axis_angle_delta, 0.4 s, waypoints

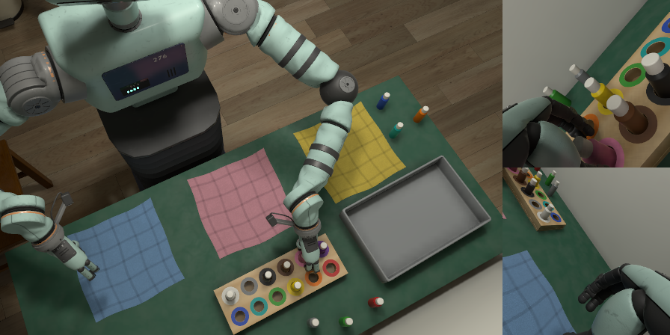R 385 -307 172, 0 0 -100, 97 26 0, 36, tips 13 15 104, 18 64 105, 3 64 105. L 592 172 59, 0 -2 -100, -100 8 0, 36, tips 13 -15 105, 18 -64 106, 4 -64 105. Base. Camera 682 -45 1152, -32 17 -93, 45 89 1

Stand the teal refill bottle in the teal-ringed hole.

right position: 0.0 0.0 0.0; gripper: 3.7; thumb: 0.0 -0.1 0.1; index: 0.0 0.1 0.0; middle: 0.0 0.1 0.0
left position: -0.3 0.6 5.9; gripper: 3.7; thumb: 0.0 0.0 0.0; index: 0.0 0.0 0.0; middle: 0.0 0.0 0.0
base: 0.0 0.0 0.0
